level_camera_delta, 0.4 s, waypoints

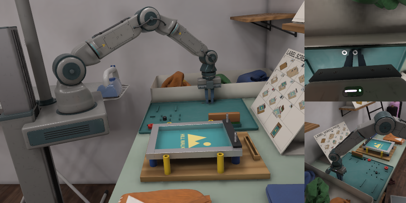R 248 440 1239, 0 100 0, 100 0 -9, 14. Base. Camera 1256, -3 32 95, 99 10 0

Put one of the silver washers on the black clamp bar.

R498478485500500500486 B500500500
